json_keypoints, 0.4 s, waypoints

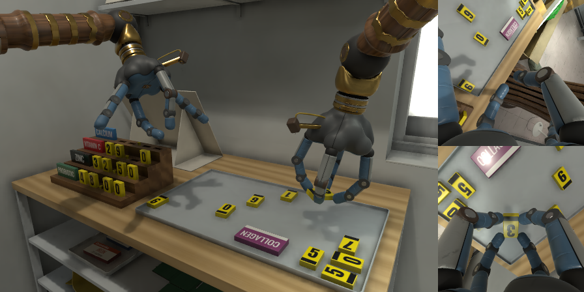R 617 -395 94, 6 18 -98, 98 -20 2, 44, tips 0 -33 178, 31 1 177, 1 31 178, -31 -1 178. L 564 -48 224, -31 -53 -79, -21 -77 60, 21, tips 0 20 178, 144 0 159, 0 -20 179, -146 0 157. Base. Camera -33 -386 377, 91 32 -28, 32 -95 -2
{"right": {"points": [610.2, -416.9, 211.3, 585.6, -388.4, 93.0, 648.1, -401.3, 94.1], "thumb": [0.0, -32.7, 177.6], "index": [31.3, 0.8, 177.3], "middle": [1.2, 30.8, 177.7], "ring": [-31.5, -1.0, 177.8]}, "left": {"points": [602.0, 15.9, 318.8, 560.2, -63.2, 236.2, 568.7, -31.9, 211.9], "thumb": [0.0, 19.9, 178.4], "index": [144.2, 0.0, 159.2], "middle": [-0.2, -20.2, 178.7], "ring": [-146.1, 0.0, 157.5]}, "base": [0.0, 0.0, 0.000]}

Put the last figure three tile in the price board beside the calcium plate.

{"right": {"points": [590.9, -371.2, 230.9, 579.9, -336.5, 114.0, 625.3, -320.9, 124.6], "thumb": [0.0, -29.1, 176.2], "index": [26.3, -1.6, 175.8], "middle": [-1.3, 24.8, 175.6], "ring": [-25.5, 1.5, 175.6]}, "left": {"points": [602.1, 15.7, 318.2, 560.3, -63.4, 235.7, 568.9, -32.2, 211.4], "thumb": [0.0, 20.0, 178.4], "index": [146.2, 0.0, 157.3], "middle": [-0.3, -20.6, 179.1], "ring": [-146.4, 0.0, 157.7]}}
